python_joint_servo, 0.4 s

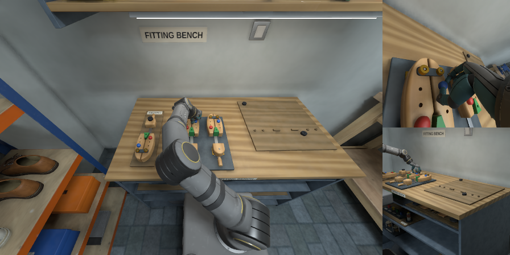R joints -70 51 -64 90 15 45 59, 548 131 57, 1 0 -100, 71 -70 0, 7, tips 15 24 90, 15 52 91, 5 37 53. Torso joints 474. Base. Head 0 49. Camera 15 159 623, 65 0 -76, 0 -100 0
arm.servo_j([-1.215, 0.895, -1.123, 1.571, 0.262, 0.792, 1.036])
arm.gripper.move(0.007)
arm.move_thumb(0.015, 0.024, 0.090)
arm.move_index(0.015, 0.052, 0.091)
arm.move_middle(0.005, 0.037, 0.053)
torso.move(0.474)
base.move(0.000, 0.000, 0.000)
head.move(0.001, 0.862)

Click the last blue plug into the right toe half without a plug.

arm.servo_j([-1.197, 0.921, -1.100, 1.568, 0.273, 0.777, 1.040])
arm.gripper.move(0.000)
arm.move_thumb(0.017, 0.047, 0.077)
arm.move_index(0.019, 0.031, 0.077)
arm.move_middle(0.005, 0.038, 0.052)
torso.move(0.473)
